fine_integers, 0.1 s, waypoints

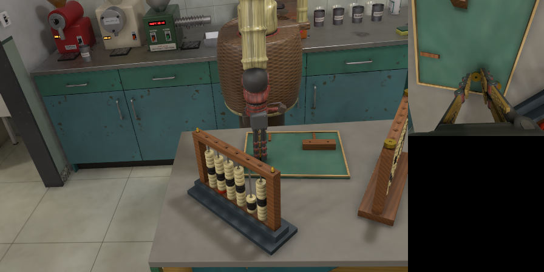R 533 -40 34, -1 0 -100, 99 12 -1, 24. Base. Camera 1549 -78 781, -83 -12 -54, -6 99 -12
53281,-3960,3388,-20824,-23402,87,2386,0,0,0

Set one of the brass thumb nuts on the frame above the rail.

53352,-4027,4896,-20825,-23403,82,1444,14,-73,0
